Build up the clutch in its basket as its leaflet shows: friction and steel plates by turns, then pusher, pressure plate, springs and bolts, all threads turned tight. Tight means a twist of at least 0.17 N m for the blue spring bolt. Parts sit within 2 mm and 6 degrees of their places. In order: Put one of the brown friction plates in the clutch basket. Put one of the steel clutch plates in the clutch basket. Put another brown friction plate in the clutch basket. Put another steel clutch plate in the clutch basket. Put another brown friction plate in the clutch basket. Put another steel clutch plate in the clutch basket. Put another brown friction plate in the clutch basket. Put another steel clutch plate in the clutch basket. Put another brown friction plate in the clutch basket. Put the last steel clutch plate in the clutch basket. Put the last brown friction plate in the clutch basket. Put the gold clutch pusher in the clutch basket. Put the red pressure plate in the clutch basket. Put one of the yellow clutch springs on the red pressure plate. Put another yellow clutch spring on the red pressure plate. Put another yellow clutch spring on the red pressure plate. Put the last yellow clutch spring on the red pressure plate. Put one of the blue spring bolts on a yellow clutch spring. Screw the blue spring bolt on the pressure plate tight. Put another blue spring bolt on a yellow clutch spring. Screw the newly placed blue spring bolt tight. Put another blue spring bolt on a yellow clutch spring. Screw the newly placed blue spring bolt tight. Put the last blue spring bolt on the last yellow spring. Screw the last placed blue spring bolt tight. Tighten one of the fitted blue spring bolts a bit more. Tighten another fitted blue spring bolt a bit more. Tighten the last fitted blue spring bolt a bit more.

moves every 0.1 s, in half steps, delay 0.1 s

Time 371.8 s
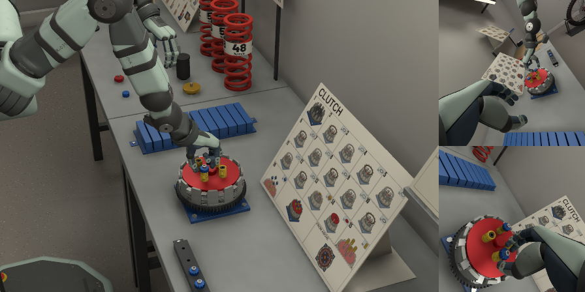C535 R486735563500600500577500564027t513519604i520559605m505559605r491534556e445622538 L459704631504596474424520562029t513482605i520440605m505440606r492466555e388623688

R500500500500390500500
R500498500501386502500
R500498500501386502500
R500500500500388500500
R498500501500388500500
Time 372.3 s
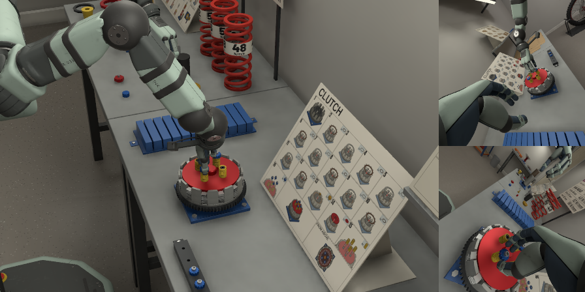C535 R487735563500600500481500598027t513519604i520559605m505559605r491534556e452633533 L459704631504596474424520562029t513482605i520440605m505440606r492466555e388623688

R496498502500388500500
R496498502500388500500
R496500502498388501500
R496502502498388501500
R496504502498388501500
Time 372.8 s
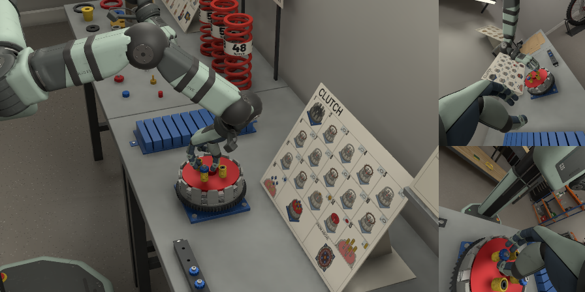C535 R487736563500600500404500528027t513519604i520559605m505559605r491534556e459649544 L459704631504596474424520562029t513482605i520440605m505440606r492466555e388623688

R496506500500390500500t500501500i500499500m501498500e493528590
R494508501500394500500t500504500i500496500m501495500e473506619
R494508501499400498500e450502641
R498500501499434498500t500504500i500496500m500495500e457502602
R498496501499474498500t500503500i500496500
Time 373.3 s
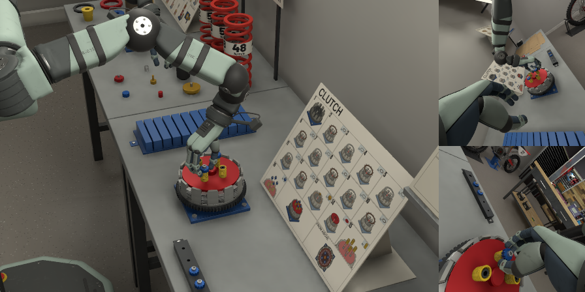C535 R486738564500600500424500435020t513522604i520556605m506555605r491534556e453654573 L458704631504596474424520562029t513482605i520440605m505440606r492466555e387623688

Rt500503501i499500500m500499500
R500500496500500500500
Rt500503499i499497499m500496499
R497500499500502500500t501507498i500495499m499494498r500500497
R497500497500532500500t501505498
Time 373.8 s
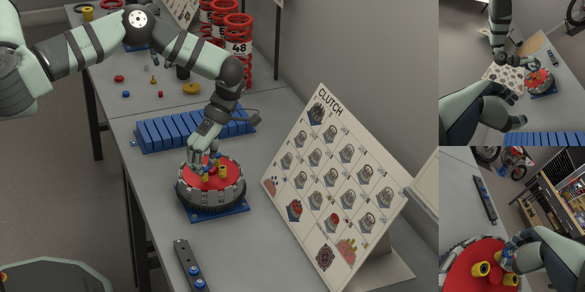C535 R487738564500600500427500431017t513525605i520555605m506554606r491534555e450654578 L459704631504596474424520562029t513482605i520440605m505440606r492466555e388623688

R499500498500572500500t501507498
R500500496502594499500t501509497i499495499m500495498r500500498
R500498496502604499500t501510497r500500498
R498498496500608500500t502510497i499494498m500493497r500500498
R497498497500608500500t502512497i499493498m500492497r500500498
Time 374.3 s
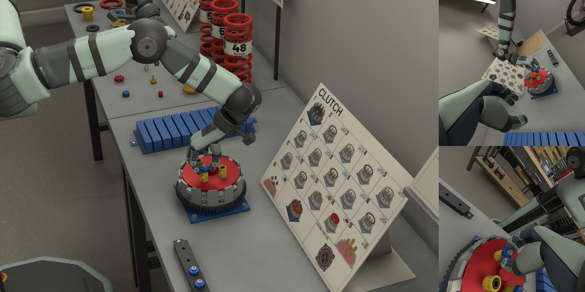C535 R487738564500600500400500501015t512526604i520554605m505553605r491534551e459651554 L459704631504596474424520562029t513482605i520440605m505440606r492466555e388623688

R497498497500608500500t503512496r500500498
R497500497500610500500i498493498r500501498
R497500497500610500500r500501498
R497498497499610498500
R495498498499610498500
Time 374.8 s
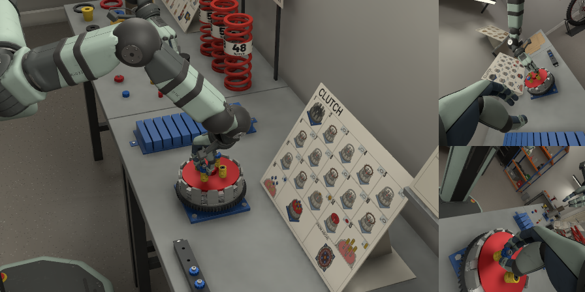C535 R487738564500600500461500592015t513526604i520554605m505552605r491535548e455639530 L459704630504596474424520562029t513482605i520440605m505440606r492466555e388623688

R495500498499608498500r500501499e469458453
R495500498499608498500
R495500498499610498500
R495500498498610501500
R495498498498608501500e489468544
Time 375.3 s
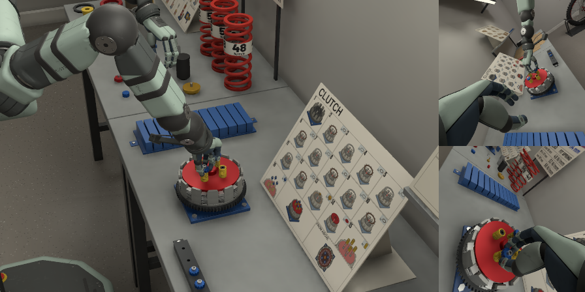C535 R487738564500600501552500586015t513525604i520553605m505551605r491536547e448630522 L459704630504596474424520562029t513482605i520440605m505440606r492466555e388623688

R495498498497602499500
R493498499497588497500
R493498499497580499500
R496498500499578498500
R496496500498578496500
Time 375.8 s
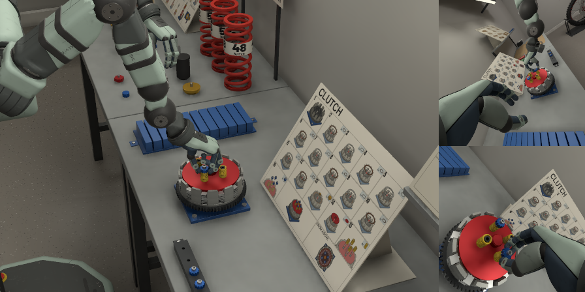C535 R487738564499600501599501514015t513525604i520554605m505552605r491536547e446623540 L459704631504596474424520562029t513482605i520440605m505440606r492466555e388623688

R497496499497580499500
R498498501497588499500
R498496501497602499500
R500496500497608499500
R500498500497610499500
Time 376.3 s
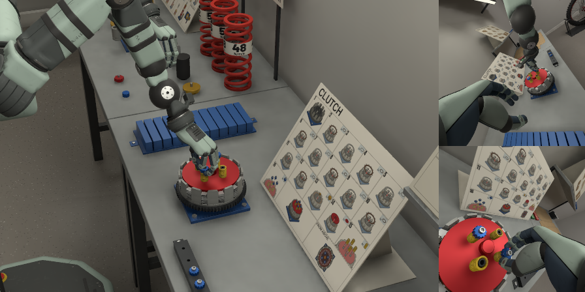C535 R486738564499600501575501433015t513525604i520554605m505552605r491536547e443627566 L458704631504596474424520562029t513482605i520440605m505440606r492466555e387623688

R499496498499610498500
R501496497499604498500t501510497i499494498m500495498
R499496498498566501500t500504499i500498499m500498499
R499494498498524501500t501500500i500501500m500501500
R499492498t502499500
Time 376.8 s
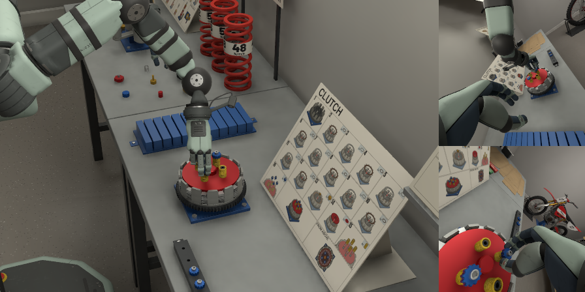C535 R487738564500600500502500400016t511525604i520554605m505553606r491536547e448637571 L459704631504596474424520562029t513482605i520440605m505440606r492466555e387623688

Ri500501500
R499496498t501499500i500501500m500500499
R499496498500496500500t500498500i500503500m500502500
R499492498500462500500t500496500i500504500m500504500
R497490499500422500500t500497500m500504500
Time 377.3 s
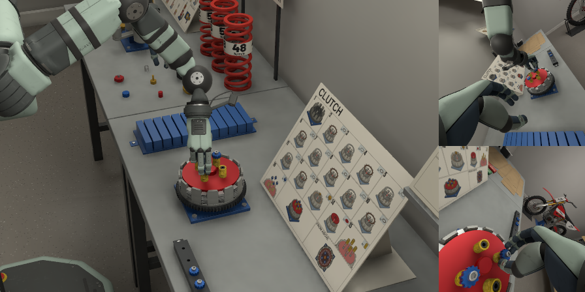C535 R487737564500600500507500400021t513522604i520557605m505555606r491536547e448637571 L459704631504596474424520562029t513482605i520440605m505440606r492466555e387623688

R495492498500404500500t500499500r500500501
R495496498500402500500t500499500m500503500r500499504
R497500497500402500500m500502500
R499502498501402502500r500499505
R499506498501404502500r500499504
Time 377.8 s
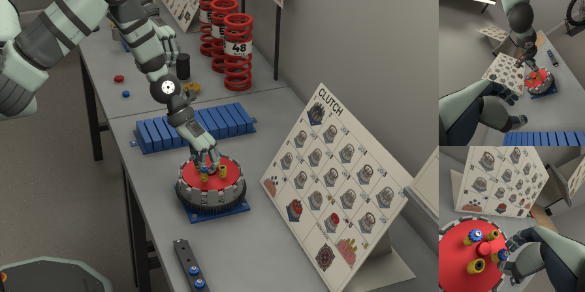C535 R486736564499600500588500453027t512520604i520559605m505560606r492534551e442624564 L458704631504596474424520562029t513482605i520440605m505440606r492466555e388623688

R498508496502408499500r500499504e514486431
R498508496502412499500e508492449
R499506498500416500500e507500466
R500502500500432500500e512508467
R500500500502466499500
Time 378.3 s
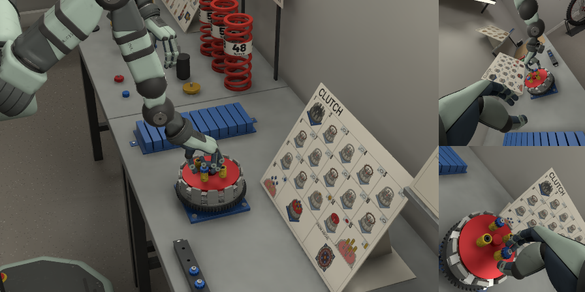C535 R486738563500600499597500525028t512519604i520559605m505560606r492533555e444622553 L458704631504596474424520562029t513482605i520440605m505440606r492466555e388623688

R499500498
hold
hold
hold
hold
R498500501
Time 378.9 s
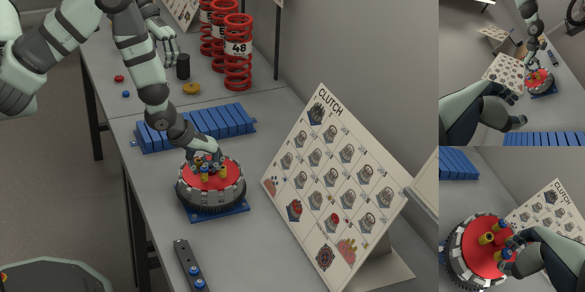C535 R486738563500600500594500533028t512519604i520559605m505560606r492533555e445622549 L459704631504596474424520562029t513482605i520440605m505440606r492466555e388623688

hold
hold
R497498499501514493500
R497496499502528488500
R496496502501534493500
R496496502501536497500
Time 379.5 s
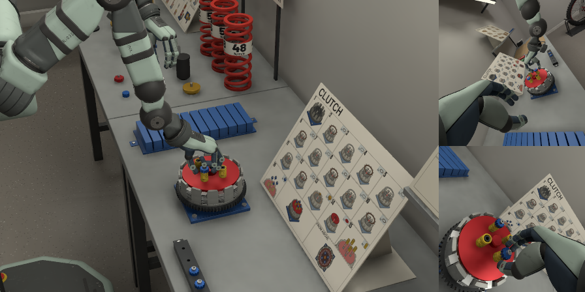C535 R486738563505600501598495520028t512519604i520559605m505560606r492533555e444623554 L459704631504596474424520562029t513482605i520440605m505440606r492466555e388623688

R496498502499536498500
R498498501500536500500
R500498500500536500500
R499498498499534498500
R499498498499524498500
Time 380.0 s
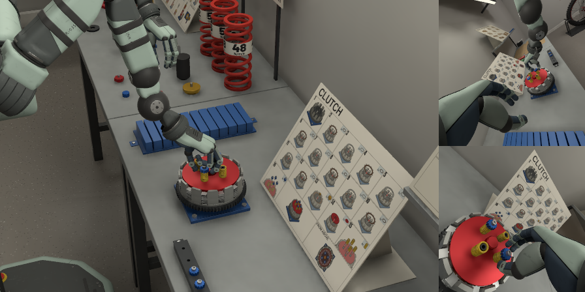C535 R486737564505600499599495485028t512519604i520559605m505560606r492533555e440624568 L459704631504596474424520562029t513482605i520440605m505440606r492466555e388623688

R498500501500514500500
hold
hold
hold
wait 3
Rt500501500i500499500m501498499
